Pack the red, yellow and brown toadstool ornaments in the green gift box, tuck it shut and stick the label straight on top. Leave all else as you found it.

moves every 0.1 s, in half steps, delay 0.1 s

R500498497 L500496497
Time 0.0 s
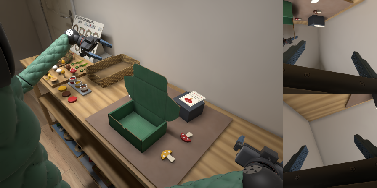C538 R594622333556540572425488565110e449653295 L455610487591532472536476590110e331639412

B499503500
B496511500
B493522500
B489531500
B486540500
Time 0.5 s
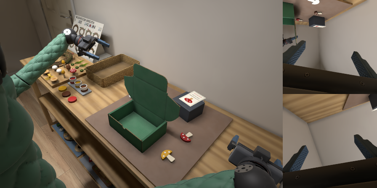C538 R586623335556540572425488565110e440653298 L447609490591532472536476590110e321639415

B484546500
B483550500
B482552500
B483550501
B484547501
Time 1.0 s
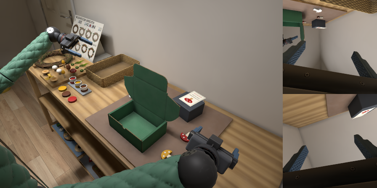C538 R558622345556540572425488565110e413653307 L418609499591532472536476590110e295639424

B486540500
B489532500
B492523500
B496513500
hold
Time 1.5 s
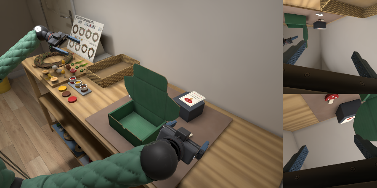C538 R542622350556540572425488565110e399653312 L403609504591531472536476590110e280639430

hold
hold
hold
hold
hold
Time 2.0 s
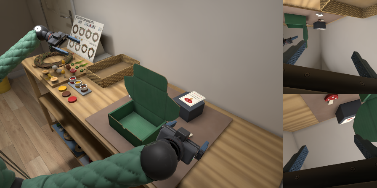C538 R543622350556540572425488565110e398653312 L404609504591532472536476590110e279639430

hold
hold
hold
R503498497
R514490498490498498500
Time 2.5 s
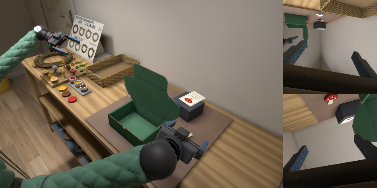C538 R543622350556540572425488565110e398653312 L404610504591532472536476590110e279639430

R531484499478494496500
R545480503461490494500
R553482510448488495470
R558490524441482496500
R557500541439472500500
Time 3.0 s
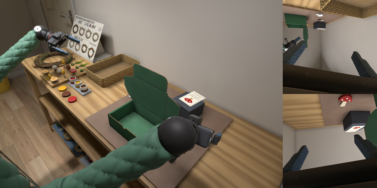C538 R554618353552561560419512558110e416653305 L403609504591532472536476590110e279639430

R540520553446460507500e642464454
R523536560455448512500e629458460
R502550554465442514500e603462469
R489556549472438516500
R481558540478434517500
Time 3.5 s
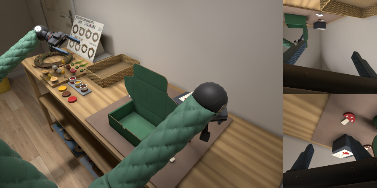C538 R561630369519589542402519502080e455642290 L404609504591532472536476590110e279640429

R478556535480434517500e574462481
R475550527485438516500e584450457
R477546520487444516500e593436436
R482536510491458513500e582438445
R485522505495474510500e556454467
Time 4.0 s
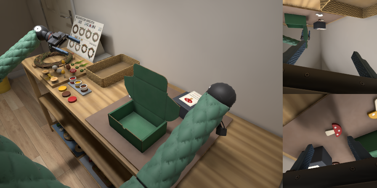C538 R557644376485595528414502449080e477628276 L404609504591532472536476590110e279640429

R490508504500488506500e528476489
R493498504501496502500
hold
R497496500
hold
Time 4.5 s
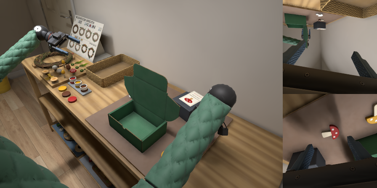C538 R555646376482595527417500444080e480625274 L404609504591532472536476590110e279639429

hold
R497496500
R494494500
hold
hold
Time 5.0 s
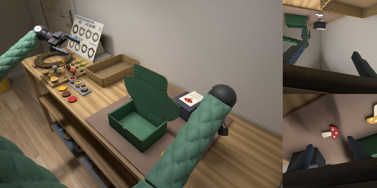C538 R555645376482595527417500444080e479625274 L404609504591532472536476590110e279639429

hold
R492514507500498500500
R486532512500496500500
R485544513500496500500
R485544513500496500500
R484538512500496500500
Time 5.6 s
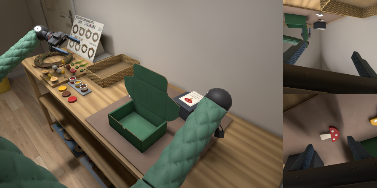C538 R553653378481594526418499442080e477627275 L404609504591532472536476590110e279639429

R488530508
R492524507
R492522507
hold
R497500500
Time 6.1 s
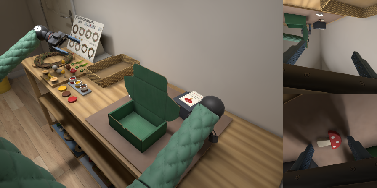C538 R551662381480594526419499441080e475628276 L404609504591532472536476590110e279639429

R497496500502500499460
R497498500502500499460
R497498500500500500460
R497496500500500500460
R497496500500500500490
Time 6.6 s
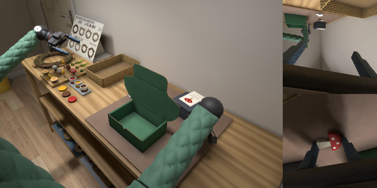C538 R551662381480594527419500441055e475629276 L404609504591532472536476590110e279639429

R497496500500500500490
R497496500500500500490
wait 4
R497474497 L498474494503500500500
R495450491502502499500 L499446490506500500500
R485426471507506499500 L501414483507498502500
R469414452513510502500 L502392477510496502500
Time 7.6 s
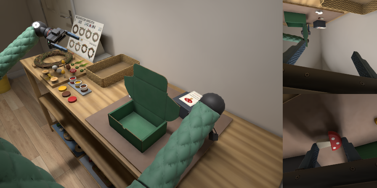C538 R551655380481594528418501442055e475628275 L404602503591533473536474590110e279638431

R450410445517514504500e481492426 L505378475512492505500e515478551
R430418450517516504500e475492416 L509378474514488507500e523474557
R412436468512516505500e454510447 L513382473512486508500e528470563
R397454494507516505500 L517384474513484509500e535462571
R389474519500516503500 L526386475515480511500e545456577
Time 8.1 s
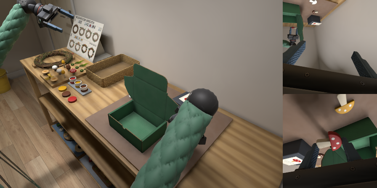C538 R530634369485589543410506456055e462631256 L408566495590542489527464589110e283630449

R391494539495516504500 L532392473515476514500e558450582
R394512555491516502500 L545394466516472515500e576440588
R405524561490514501500 L555404460520470517470e594432588
R416538565487512500500 L571422454523472520500
R423550567486512499504 L586438450522474523500
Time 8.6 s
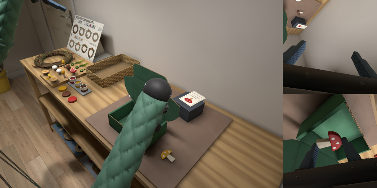C538 R505637382489592538405502468055e452637261 L420542487583554517512453588110e299617467

R445562553489512499500 L595462447522480523500
R469568532494508500500 L599484449522486523500e616434537
R485562513497504500500 L602504449522494526500e606442525
R493550501 L600520451522502526500e593452512
R496540498 L601538452522510529500e580462504
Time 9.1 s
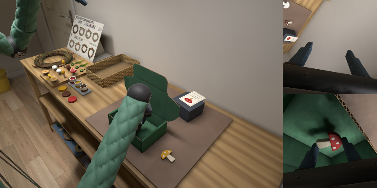C538 R496656392492595531403499475055e443643269 L450539471564565542515436576080e337595480

R497530500502500499511 L597550456519518528500e565468499
R497514500 L595560460519526528500e553476497
R497502500 L592568463519534528500e546480498
L588576464519542528500e537482497
L585580467520548530500e533482498
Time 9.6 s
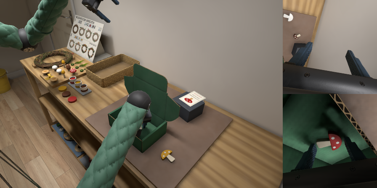C538 R496661392492595532403500475066e442643268 L475554461556572542546431556080e351588480

L580584468520554530500e527480501
L576590469521562530500e523480502
L569590472521566527500e518480503
L561586476521568524500e518480503
L553584478520570523500e518480503
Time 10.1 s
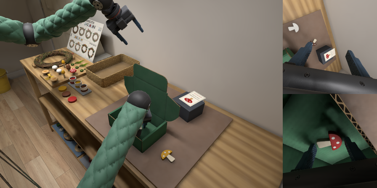C538 R496661392492595532403500475066e442643268 L498581452554580527583445498080e359580481

L545582479520570520500e517482501
L541578483520572517500e517484501
L537578484522574516500e518484500
L532576488522572513500e520484499
R497496500 L529578488520574511500e520486496
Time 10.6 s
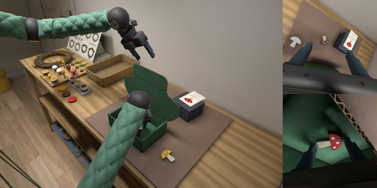C538 R496661392492595532403500475066e442643268 L511604447551585510567467434080e364575482

L525576489521572509500e523488493
L525576489522574507500
L523580490524574506500
L523586490522570504500
L529594491521566503500
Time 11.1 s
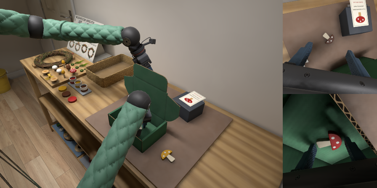C538 R496661392492595532403500475066e442643268 L518625444547588496516487402080e369572480

L532594491518556503500
L525578492514538501500e545514461
L516552494508522501500
L506520498
L499506498
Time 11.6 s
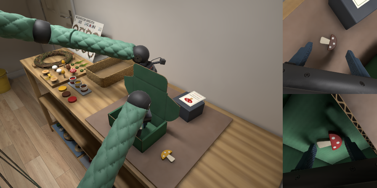C538 R496661392492595532403500475066e442643268 L525646442542590490478499403080e378575472

L497496500502500499500
hold
R499494498 L498498501
R499474498 L504514499500502500500
R498448501 L511530498500504500500
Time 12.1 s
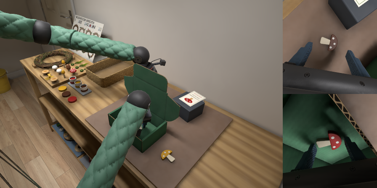C538 R496659392492595532403500475066e442643268 L526648443543590490477500403080e379576471

R498422501 L514540498500506500500
R497410500e539492527 L514540498500506500500
R497420500 L510534496
R499440498 L510526496
R496468498 L509522498
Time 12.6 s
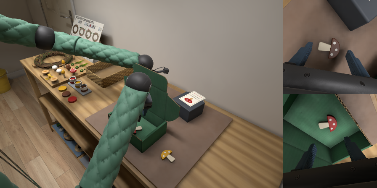C538 R496639392492595532403500475066e449641273 L530659442542590488473500404080e384581464

L507518496
R497496500 L503508497
L499500498
hold
L496496501500500500460
L497496500500500500460
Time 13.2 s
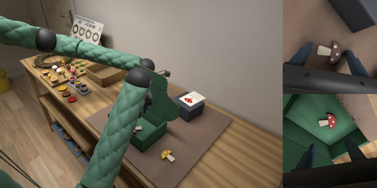C538 R496638392492595532403500475066e449641273 L532661441542590488473500404080e385582461

L497496500500500500460
L496498498500500500460
L497496500500500500460
L497496500500500500490
L497496500502500499490
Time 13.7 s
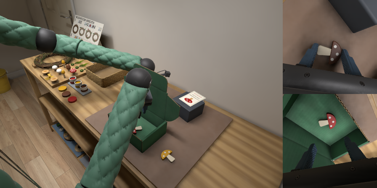C538 R496638392492595532403500475066e449641273 L532661442542590488473500404055e386582461

L496496498502500499490
hold
hold
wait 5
L494494500
hold
